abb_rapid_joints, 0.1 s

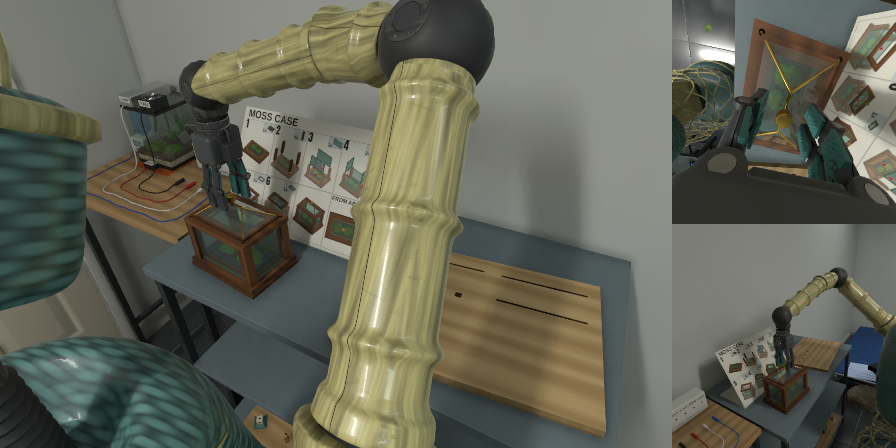R joints 136 4 64 93 -43 -72 -2, 622 208 193, 0 0 -100, 96 -30 0, 50. Torso joints 458. Camera -18 -289 660, 75 30 -59, 34 -94 -5
MoveAbsJ [135.7,3.8,63.9,93.5,-42.8,-72.0,-2.1], vmax, fine, tool0;
g_MoveTo 50.1;
Set_torso [457.8];

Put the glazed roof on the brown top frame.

MoveAbsJ [136.5,4.2,65.3,91.7,-42.1,-74.7,-2.6], vmax, fine, tool0;
g_MoveTo 80.0;
